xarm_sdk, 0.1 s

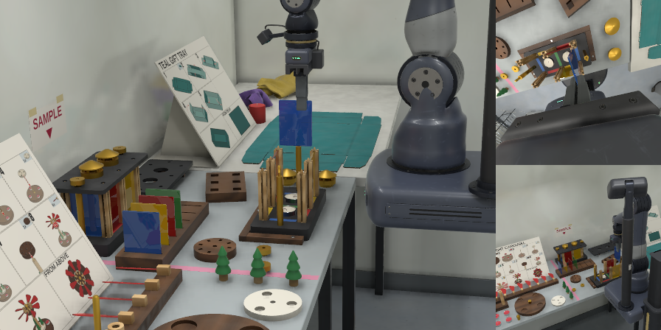R 321 -41 224, 0 0 -100, 0 -100 0, 2. Base. Camera 36 1616 620, 23 -93 -30, -97 -23 -3
arm.set_servo_cartesian([320.9, -40.5, 223.9, 180.0, 0.1, -0.1])
arm.set_gripper_position(15)
base.move(0.0, 0.0, 0.0)

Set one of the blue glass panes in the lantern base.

arm.set_servo_cartesian([320.9, -41.2, 219.5, 180.0, 0.1, -0.1])
arm.set_gripper_position(0)
base.move(0.0, 0.2, 0.0)
